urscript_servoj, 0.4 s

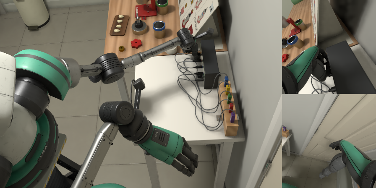R joints 112 18 -83 96 -106 93 -104, 470 43 1255, 0 0 -100, 100 0 0, 96, tips 15 -12 123, 21 106 124, 4 106 125, -13 107 122, -28 104 102. L joints 29 41 21 50 -2 -73 81, 426 725 889, 29 -5 -95, 35 -92 16, 0, tips 13 -36 105, 19 -55 108, 7 -45 62, -10 -43 56, -22 -42 51. Torso joints 352. Base. Camera 583 -308 2025, -25 55 -80, 96 27 -12
servoj([1.9574, 0.3155, -1.4480, 1.6669, -1.8438, 1.6256, -1.8145]) # right
rq_move(0) # right
set_thumb([0.015, -0.012, 0.123]) # right
set_index([0.021, 0.106, 0.124]) # right
set_middle([0.004, 0.106, 0.125]) # right
set_ring([-0.013, 0.107, 0.122]) # right
set_little([-0.028, 0.104, 0.102]) # right
servoj([0.5148, 0.7091, 0.3608, 0.8700, -0.0283, -1.2756, 1.4151]) # left
rq_move(255) # left
set_thumb([0.013, -0.036, 0.105]) # left
set_index([0.019, -0.055, 0.108]) # left
set_middle([0.007, -0.045, 0.062]) # left
set_ring([-0.010, -0.043, 0.056]) # left
set_little([-0.022, -0.042, 0.051]) # left
set_torso([0.352])
set_base([0.000, 0.000, 0.0000])

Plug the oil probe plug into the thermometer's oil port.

servoj([1.9575, 0.3165, -1.4478, 1.6683, -1.8439, 1.6257, -1.8141]) # right
servoj([0.4998, 0.7084, 0.3683, 0.8914, -0.0211, -1.2870, 1.4083]) # left
set_thumb([0.020, -0.055, 0.094]) # left
set_index([0.023, -0.037, 0.095]) # left
set_little([-0.021, -0.041, 0.052]) # left
